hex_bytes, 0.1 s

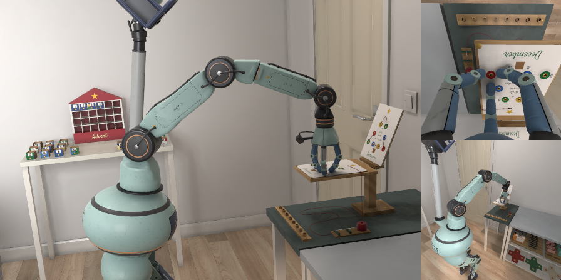R 354 520 1608, 0 100 0, 34 0 94, 23, tips 0 -20 147, 17 10 147, -17 10 147. Base. Camera 1517, -2 24 97, 100 7 0

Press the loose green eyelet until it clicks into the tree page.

7FF8007E4800800800D4E8008008008008008007F38087FF800800800
